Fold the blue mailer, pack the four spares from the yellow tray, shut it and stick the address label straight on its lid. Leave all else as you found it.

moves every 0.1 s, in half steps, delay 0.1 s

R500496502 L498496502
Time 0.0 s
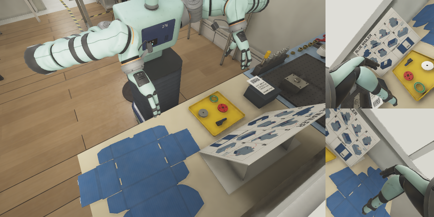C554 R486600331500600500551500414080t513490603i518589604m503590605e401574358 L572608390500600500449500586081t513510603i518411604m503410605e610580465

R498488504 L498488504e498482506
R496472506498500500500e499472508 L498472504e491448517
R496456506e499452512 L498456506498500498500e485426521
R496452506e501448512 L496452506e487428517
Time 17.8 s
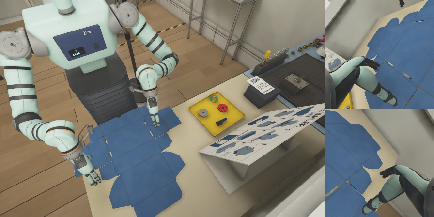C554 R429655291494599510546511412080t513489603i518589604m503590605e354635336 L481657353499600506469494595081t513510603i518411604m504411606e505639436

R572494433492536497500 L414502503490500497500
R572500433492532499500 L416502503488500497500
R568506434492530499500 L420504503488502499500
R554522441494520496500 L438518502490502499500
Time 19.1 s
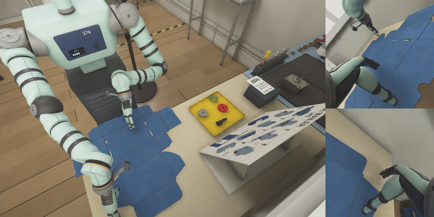C554 R453663265499600506515506401080t513489603i518589604m503590605e393608334 L454664353504599491470510595081t513510603i518411604m504411606e490649433

L498498502498500500500
hold
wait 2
Rt509506502i500504498m500501500
Rt536527499i501510495m500508498
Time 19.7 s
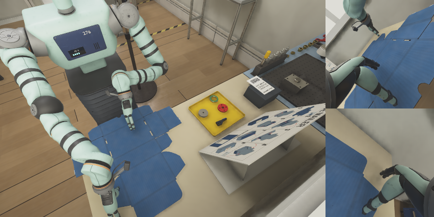C554 R453663265499600506515506401080t513489603i518589604m503590605e393608334 L454664353504599490470511595081t513510603i518411604m504411606e490649433

Rt550553486i503523486m500521494
Rt538572469i505530478m501530487
Rt502574460i504520484m501528484
Rt484551470i502509491m501515490
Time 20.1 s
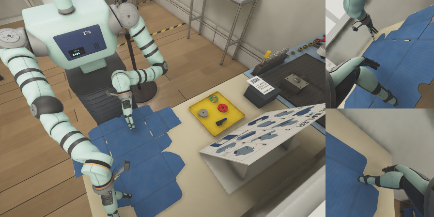C554 R453663265499600506515506401061t564536592i520609593m503610600e393608334 L454664353504599490470511595081t513510603i518411604m504411606e490649433

Rt486522487i500503496m500508493
Rt491506498i500498502m500502498
Rt498500500i499481510m500489507
Rt501498501i498461510m500466513
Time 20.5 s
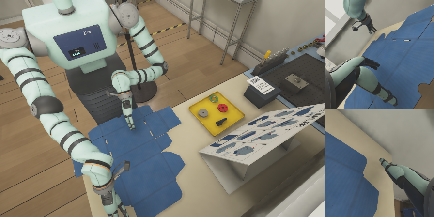C554 R453663265499600506515506401026t552584564i522618584m504627588e393608334 L454664353504599490470511595081t513510603i518411604m504411606e490649433

Rt504496502i498457502m500454508
Ri498469494m500459497
Ri499486494
Rm500490495
